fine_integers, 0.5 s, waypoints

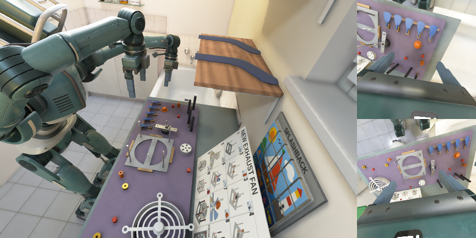R 417 -7 340, 0 0 -100, 0 100 0, 110. L 468 313 189, -4 -28 -96, -5 96 -27, 110. Base. Camera 622 -532 675, -6 75 -66, 99 15 7
41657,-713,34044,7,-31415,-3,11000,46849,31335,18919,626,-30603,4299,11000,0,0,0

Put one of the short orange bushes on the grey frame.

41631,-735,33951,7,-31411,-3,11000,48940,30886,20305,-214,-31211,1068,11000,-2,0,0
